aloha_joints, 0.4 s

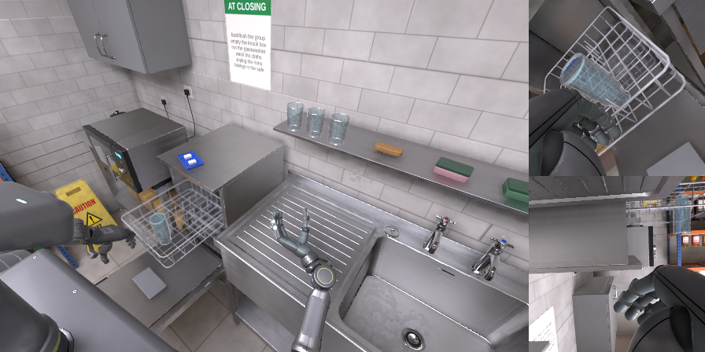R joints 21 -2 88 96 -53 141, 716 -23 250, 66 39 64, -11 90 -43, 89, tips 18 2 148, 25 109 149, 4 109 149, -15 109 144, -32 110 129. L joints -33 75 126 35 -46 30, 343 578 58, -7 20 -98, -99 11 9, 86, tips 18 -3 148, 25 -107 149, 4 -108 149, -15 -108 145, -33 -110 128. Torso joints 871. Camera 95 -263 913, 70 40 -59, 49 -87 -1
[-0.576, 1.305, 2.196, 0.619, -0.811, 0.516, 0.75, 0.018, -0.003, 0.148, 0.025, -0.107, 0.149, 0.004, -0.108, 0.149, -0.015, -0.108, 0.145, -0.033, -0.110, 0.128, 0.362, -0.027, 1.527, 1.671, -0.925, 2.468, 0.78, 0.018, 0.002, 0.148, 0.025, 0.109, 0.149, 0.004, 0.109, 0.149, -0.015, 0.109, 0.144, -0.032, 0.110, 0.129, 0.871]

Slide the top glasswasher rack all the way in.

[-0.490, 1.047, 2.090, 0.599, -0.899, 0.249, 0.75, 0.018, -0.004, 0.148, 0.025, -0.108, 0.149, 0.004, -0.108, 0.149, -0.015, -0.108, 0.145, -0.033, -0.110, 0.128, 0.361, -0.026, 1.526, 1.673, -0.924, 2.467, 0.78, 0.018, 0.003, 0.148, 0.025, 0.109, 0.149, 0.004, 0.110, 0.149, -0.015, 0.109, 0.144, -0.032, 0.111, 0.129, 0.872]
